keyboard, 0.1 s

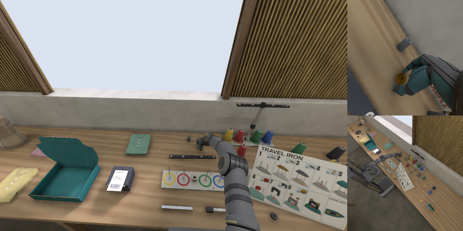R 195 780 656, 1 100 0, -24 0 97, 25, tips 13 13 105, 13 65 105, 5 37 62. Base. Camera 1575, 0 59 80, 100 0 0

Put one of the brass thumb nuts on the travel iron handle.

> x5 thumb 0 2 0 index 0 -2 0
